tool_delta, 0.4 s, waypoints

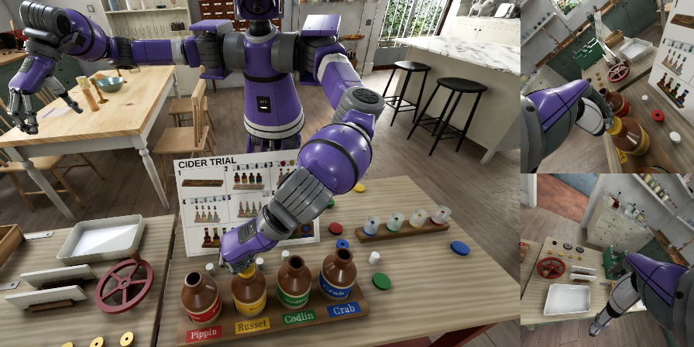R -519 234 539, 0 100 0, -36 0 -93, 96, tips 15 -12 123, 21 106 124, 4 106 125, -13 107 122. L -51 448 263, -2 100 0, 99 2 15, 0, tips 16 -43 121, 23 -54 123, 6 -56 123, -10 -41 58. Base. Camera 643, -2 62 78, 100 4 0

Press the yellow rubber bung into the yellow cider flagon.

R501501500t500500500 L499505496498500500511t499509503i501494502m500496502r500500503 B500500500
